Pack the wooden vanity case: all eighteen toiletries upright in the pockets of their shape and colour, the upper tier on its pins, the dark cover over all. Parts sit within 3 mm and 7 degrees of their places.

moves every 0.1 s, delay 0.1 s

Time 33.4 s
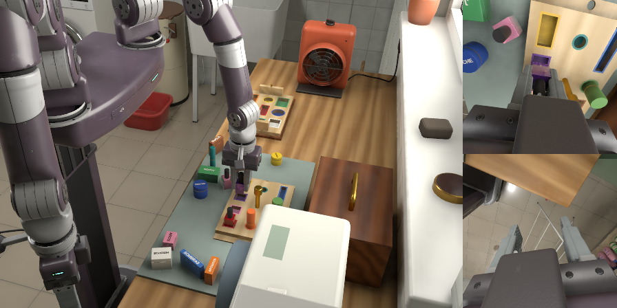C537 R437668371500600500531500405060e432546394 L513704485500600500596500472024e492582503

L500515501
L499514502
L499511501
L499509501
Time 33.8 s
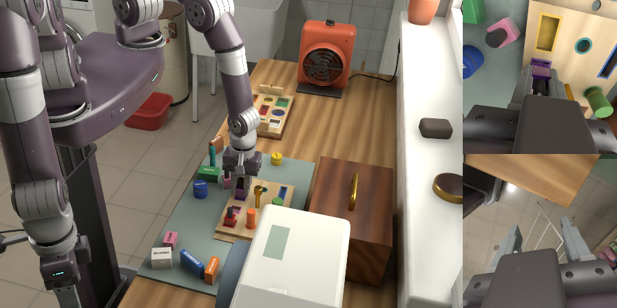C537 R437668371500600500531500405060e432546394 L513709485500600500596500472024e493587503

L500507501
hold
hold
L499500501500500500510
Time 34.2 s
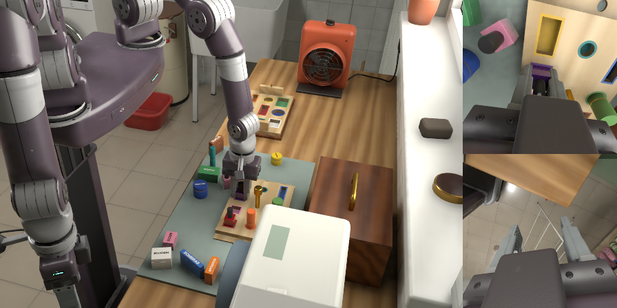C537 R437668371500600500531500405060e432546394 L513712485500600500596500472024e493590502

hold
L500498501
L500491501
L499481501
